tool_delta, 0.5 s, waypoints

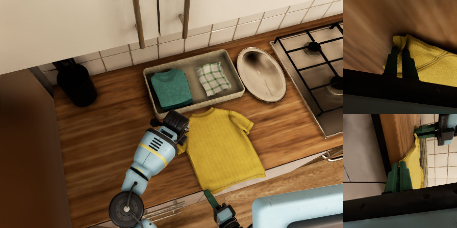R 142 1033 148, -46 26 85, -13 -96 23, 2. L 19 1020 344, 0 100 0, 60 0 80, 10. Base. Camera 1944, 0 91 42, 100 -1 0

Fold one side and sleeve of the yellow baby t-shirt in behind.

R500499501500500500498 L500505504500499500492 B500500500
